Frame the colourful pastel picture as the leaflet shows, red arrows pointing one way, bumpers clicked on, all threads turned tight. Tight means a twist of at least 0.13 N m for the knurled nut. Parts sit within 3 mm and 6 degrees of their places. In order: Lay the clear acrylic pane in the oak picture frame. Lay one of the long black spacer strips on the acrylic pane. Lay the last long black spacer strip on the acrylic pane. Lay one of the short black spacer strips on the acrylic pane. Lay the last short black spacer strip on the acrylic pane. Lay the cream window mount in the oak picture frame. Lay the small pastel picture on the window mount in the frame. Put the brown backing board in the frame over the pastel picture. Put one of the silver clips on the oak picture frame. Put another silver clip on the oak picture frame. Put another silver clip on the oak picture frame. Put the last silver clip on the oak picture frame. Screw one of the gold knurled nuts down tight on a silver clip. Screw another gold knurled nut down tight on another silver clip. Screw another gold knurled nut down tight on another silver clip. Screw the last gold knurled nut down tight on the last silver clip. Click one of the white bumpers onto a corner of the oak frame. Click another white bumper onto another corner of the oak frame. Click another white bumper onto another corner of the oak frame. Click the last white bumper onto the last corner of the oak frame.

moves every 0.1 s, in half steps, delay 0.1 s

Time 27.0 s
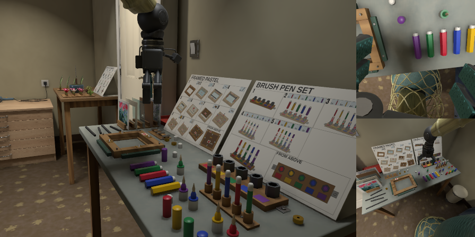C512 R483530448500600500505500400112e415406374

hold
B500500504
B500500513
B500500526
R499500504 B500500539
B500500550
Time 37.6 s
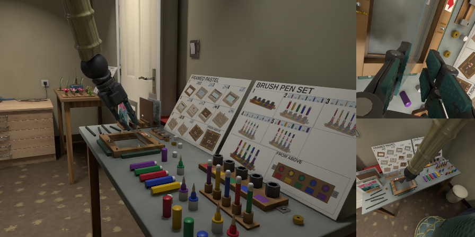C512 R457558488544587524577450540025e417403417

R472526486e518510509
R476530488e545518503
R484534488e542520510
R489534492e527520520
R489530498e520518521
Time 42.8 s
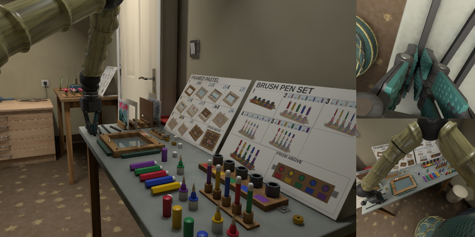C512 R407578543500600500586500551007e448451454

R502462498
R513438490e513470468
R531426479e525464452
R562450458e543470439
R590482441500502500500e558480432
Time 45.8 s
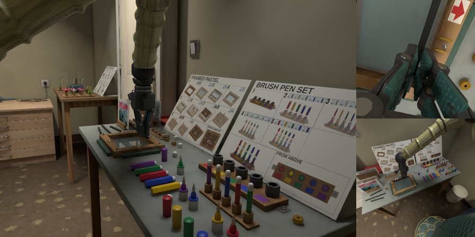C512 R469569499499600503589500546007e484444399

R503522493
R503508493
R501506496498500498500
R500508500493500497500
R498514502493500497500
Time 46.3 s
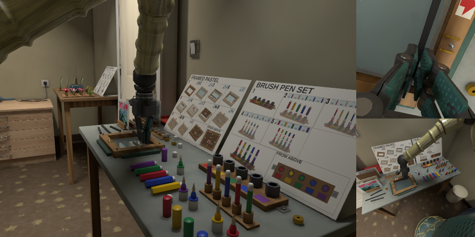C512 R470573498499600502589500546007e485446400

R496518503495500497500e497508521
R498514502
R500508500500500500510
R500504500500500500507
hold
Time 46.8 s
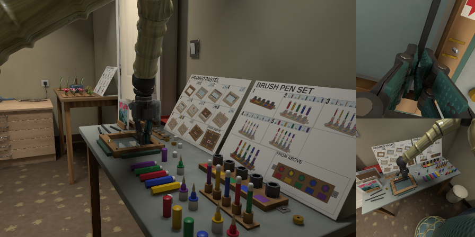C512 R470577498500600500589500546016e485447403

hold
R500498500
R500488500
R492480503
R461484520
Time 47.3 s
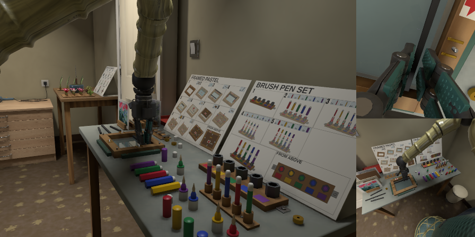C512 R469574499500600500589500546014e484446403

R431496537e473492549
R444510527
R477518506
R504512499
R515504508
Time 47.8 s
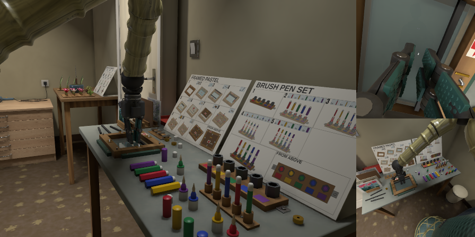C512 R460576504500600500589500546014e480445411

R518500513
R518500511
R515500506
R509500503
hold
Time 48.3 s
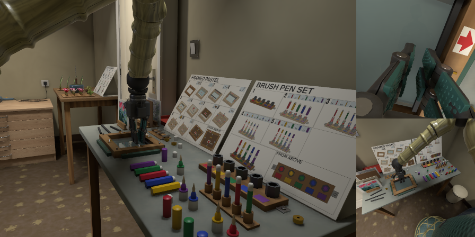C512 R464576506500600500589500546014e481447411

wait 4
R502498500
hold
hold
hold
R496500499
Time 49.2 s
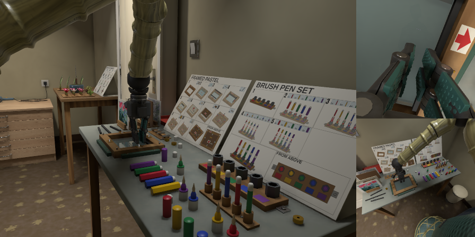C512 R464576506500600500589500546014e481447411

R493496497
R494484499
R496470503e498490488
R488450512e492482489
R472436527500500500532e480476503
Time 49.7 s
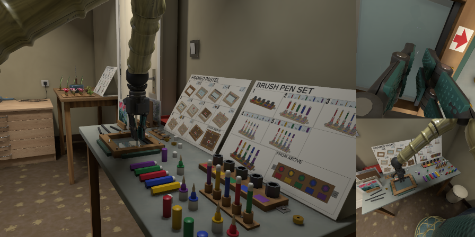C512 R462570507500600500589500546014e480444409

R448452553e467484538
R429480574e460498567
R422494581e456506580
R422492581e454506578
R421492579e451508577
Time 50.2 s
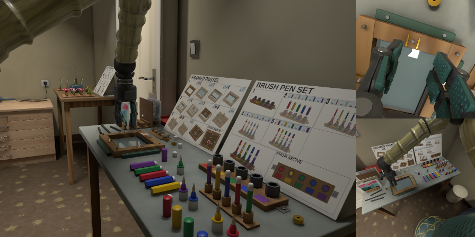C512 R444562526500600500589500546046e469443426

R421494579e449512575
R425494577e450516569
R432492569e453514560
R451494548e464510542
R470496529e479508523
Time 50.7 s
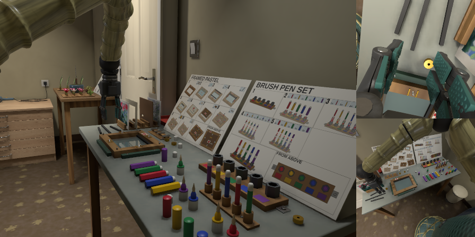C512 R426560545500600500589500546046e456447443

R488498512
R496500503
R500500500
hold
hold
hold
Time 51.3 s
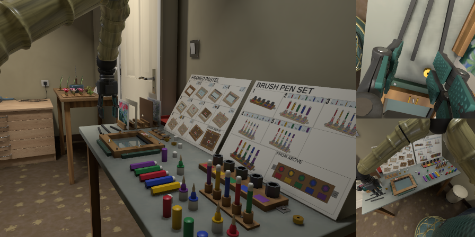C512 R424560547500600500589500546046e455447445

R497510505500500500471
R495522509
R493540517
R490552524
R491558520e495536531
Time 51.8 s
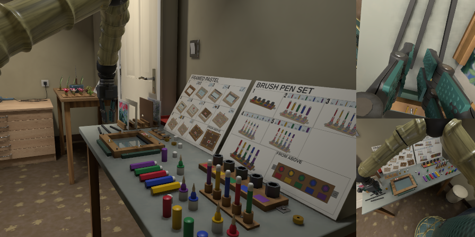C512 R423568551500600500589500546017e453452450

R494554511e500532524
R498540502e500522514
R498526500
R498512500
R498504500
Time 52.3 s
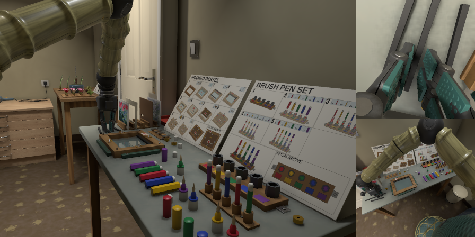C512 R422578552500600500589500546017e453458454

hold
hold
R500500500500500500483
hold
hold
hold
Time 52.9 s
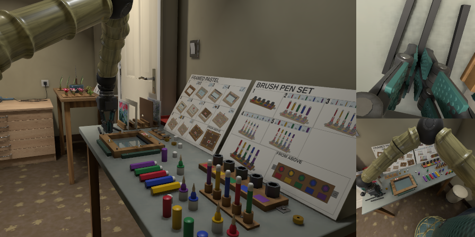C512 R422578552500600500589500546007e453458454

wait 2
R498484500
R500466498
R504440489
R510426476e512456460
R527448443e531458442
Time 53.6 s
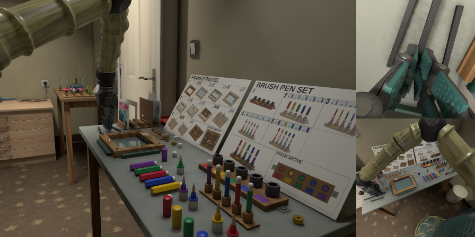C512 R422569551500600501589499546007e454451449

R543484410e545460428
R551498397e548462420
R548500395e546466420
R548500395e544470418
R548500395e541472415
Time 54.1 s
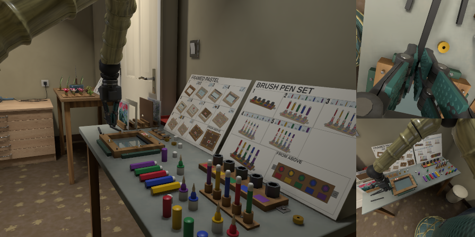C512 R434564526500600501589499546007e466440427

R550500393e539476413
R550500393e536478409
R547500399e533482414
R541500413e526486423
R529500437e518492445
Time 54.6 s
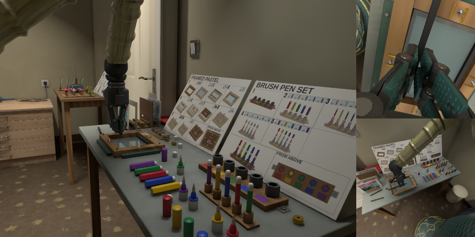C512 R446564497500600501589500546007e475434402

R516502461
R509500482
R503500495
hold
hold
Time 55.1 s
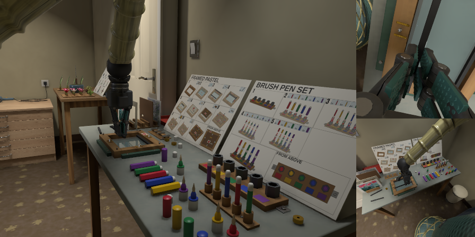C512 R450564489500600500589500546007e476434398

hold
R500516500502500502500
R502530498507500503500
R503536495507500503500
R503530495507500503500
R501520494
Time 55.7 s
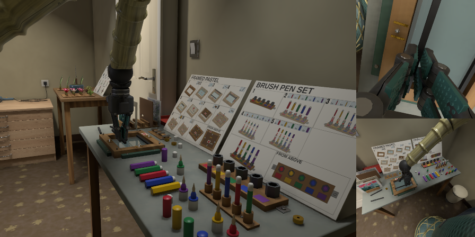C512 R450571489498600504589500546007e479437398

R503510493e508506497
R501506496495500497500e501504506
R500508500493500495500e493502519
R498514502493500497500e492502524
R498516502496500499500
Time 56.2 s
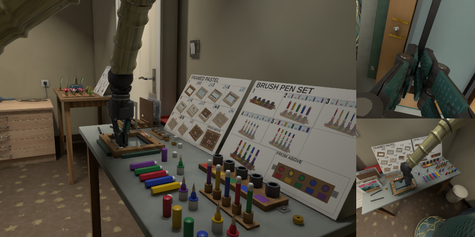C512 R451574488500600502589500546007e478438401

R498514500
R500508500500500498510
R500502500500500500507
R498500502
hold
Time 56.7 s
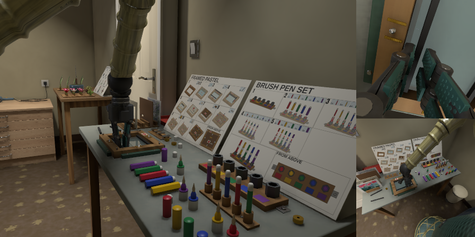C512 R451577488500600500589500546014e478438403

R500498500
R500490500
R499480508
R503484544
R506494576e496522549
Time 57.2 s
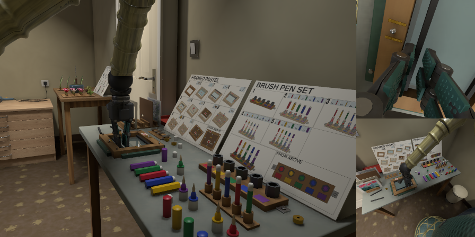C512 R451574490500600501589500546014e477438404

R507510560e501526542
R507518521e503518520
R497512496e501504506
R485504492e494494503
R478502491e490490504
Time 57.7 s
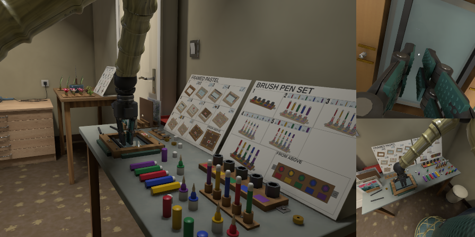C512 R452576499500600500589500546014e477441410

R478500489e492492501
R485498492e496494501
R493500495e498498500
R498500498e500498498
hold
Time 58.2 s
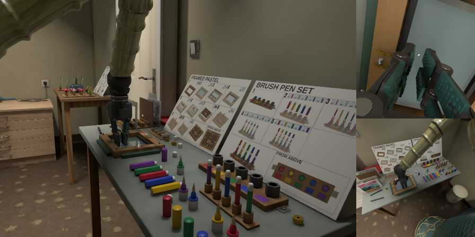C512 R448576497500600500589500546014e476440411

hold
hold
R503500504
R505496505
R505482503
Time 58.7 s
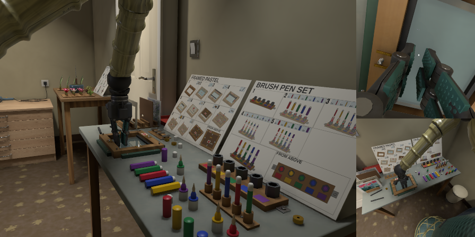C512 R448576498500600500589500546014e476440411

R499466504
R486448516e489482492
R471440537500502498532e481482507
R452458566500504500500
R437480589500506500500
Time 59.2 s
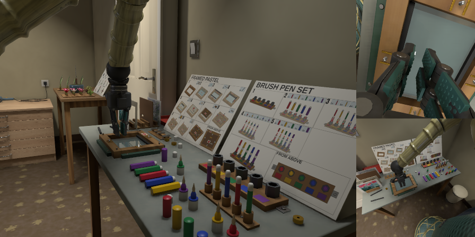C512 R444564504500600501589499545026e472436413

R432492596500508500500e449510589
R430492596500508500500e451516585
R432492596500508500500e448520583
R430492596500506500500e446522581
R432494594502506500500e447522575
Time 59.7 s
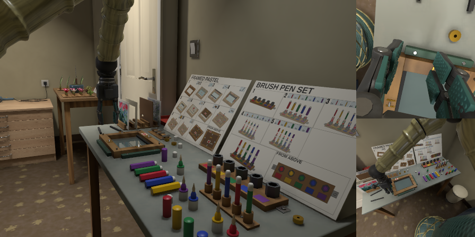C512 R426561531500600500592500539046e457440437

R440494582502506500500
R457494559
R473498537502502502500
R488500516
hold
